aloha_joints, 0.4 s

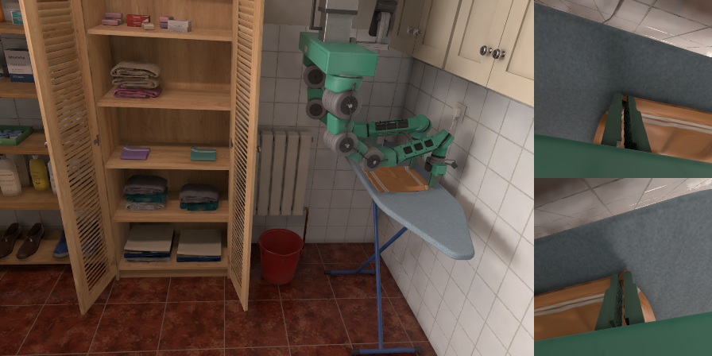R joints -13 7 39 57 46 -129 -121, 529 -115 883, 2 0 -100, 0 -100 0, 6. L joints -16 8 39 57 47 -129 -118, 523 89 885, 1 0 -100, 0 -100 0, 6. Torso joints 415. Base. Camera -448 -1680 1705, 11 89 -44, 99 -9 6
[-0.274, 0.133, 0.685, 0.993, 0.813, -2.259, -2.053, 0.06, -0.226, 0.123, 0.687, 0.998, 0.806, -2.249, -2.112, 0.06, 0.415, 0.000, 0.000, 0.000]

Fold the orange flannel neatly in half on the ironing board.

[-0.313, -0.082, 0.820, 1.233, 0.793, -2.300, -2.002, 0.05, -0.256, -0.094, 0.825, 1.239, 0.795, -2.298, -2.063, 0.04, 0.415, 0.000, 0.000, 0.000]
